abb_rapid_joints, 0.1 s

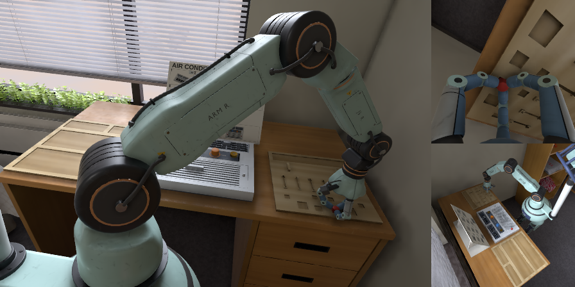R joints 61 46 85 14 44 -73, 250 -507 8, 1 0 -100, 100 4 1, 16, tips 0 -17 132, 13 7 132, -13 8 132. Torso joints 193. Base. Camera -325 -175 562, 84 7 -54, 13 -99 7
MoveAbsJ [60.7,45.9,85.5,13.9,43.8,-72.7], vmax, fine, tool0;
g_MoveTo 15.5;
Set_thumb [0.0,-16.7,131.8];
Set_index [13.3,7.5,132.1];
Set_middle [-13.4,7.6,132.1];
Set_torso [193.4];
Set_base [0.0,0.0,0.0];

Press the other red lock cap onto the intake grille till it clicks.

MoveAbsJ [60.8,45.1,85.6,13.8,44.5,-72.6], vmax, fine, tool0;
g_MoveTo 0.7;
Set_thumb [0.0,-13.9,130.2];
Set_index [10.6,6.2,130.6];
Set_middle [-10.6,5.7,130.3];
Set_base [0.1,0.0,0.0];
